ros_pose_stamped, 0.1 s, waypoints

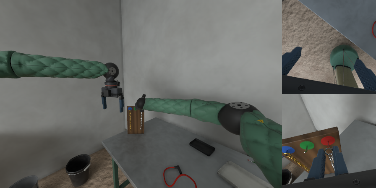R 942 414 1095, 77 39 -50, 45 -90 0, 17. L 573 426 1217, 0 0 -100, 0 -100 0, 110. Base. Camera 147 48 1417, 89 41 -21, 42 -91 0
right_pose: {position: {x: 0.9417, y: 0.4142, z: 1.0952}, orientation: {x: -0.843, y: -0.197, z: -0.486, w: 0.115}}
right_gripper: {position: 0.0170}
left_pose: {position: {x: 0.5729, y: 0.4256, z: 1.2170}, orientation: {x: 1.000, y: 0.001, z: -0.001, w: 0.000}}
left_gripper: {position: 0.1100}
base: {forward: 0.0000, left: 0.0000, turn_left: 0.000}

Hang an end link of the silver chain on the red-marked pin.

right_pose: {position: {x: 0.9500, y: 0.4198, z: 1.0902}, orientation: {x: -0.844, y: -0.192, z: -0.488, w: 0.108}}
right_gripper: {position: 0.0000}
left_pose: {position: {x: 0.5728, y: 0.4252, z: 1.2172}, orientation: {x: 1.000, y: 0.000, z: 0.000, w: 0.000}}
base: {forward: 0.0004, left: -0.0003, turn_left: 0.001}
